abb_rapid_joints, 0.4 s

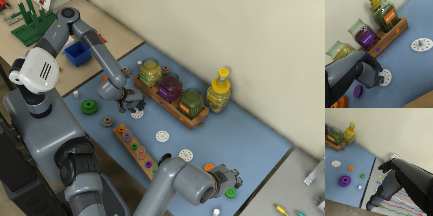R joints -39 76 83 121 100 -97 12, 339 -503 330, 0 0 -100, 100 0 0, 96, tips 17 -13 122, 29 106 123, 6 107 125, -18 107 121. L joints 84 58 -83 131 -130 81 -82, 416 41 37, 1 0 -100, -100 -1 -1, 12, tips 17 -34 122, 25 -63 124, 6 -63 124, -13 -40 65. Torso joints 549. Base. Camera -1 -706 1207, 35 47 -81, 81 -58 1
T_ROB_R: MoveAbsJ [-38.6,75.7,82.7,121.2,100.0,-96.7,12.0], vmax, fine, tool0;
T_ROB_R: g_MoveTo 96.0;
T_ROB_R: Set_thumb [16.8,-12.7,121.9];
T_ROB_R: Set_index [29.1,106.0,123.5];
T_ROB_R: Set_middle [5.6,107.0,124.6];
T_ROB_R: Set_ring [-18.0,106.8,121.1];
T_ROB_L: MoveAbsJ [83.9,58.1,-83.0,131.1,-129.6,80.5,-82.3], vmax, fine, tool0;
T_ROB_L: g_MoveTo 12.1;
T_ROB_L: Set_thumb [17.3,-34.2,122.5];
T_ROB_L: Set_index [25.0,-63.0,124.3];
T_ROB_L: Set_middle [5.6,-62.5,123.7];
T_ROB_L: Set_ring [-13.1,-40.3,65.1];
Set_torso [549.4];
Set_base [0.0,0.0,0.0];

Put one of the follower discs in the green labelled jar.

T_ROB_L: MoveAbsJ [83.3,57.5,-83.7,130.8,-130.7,80.3,-81.8], vmax, fine, tool0;
T_ROB_L: g_MoveTo 1.5;
T_ROB_L: Set_thumb [16.9,-38.1,123.3];
T_ROB_L: Set_index [24.2,-55.1,124.8];
T_ROB_L: Set_middle [5.6,-55.1,124.5];
T_ROB_L: Set_ring [-13.1,-40.3,66.3];
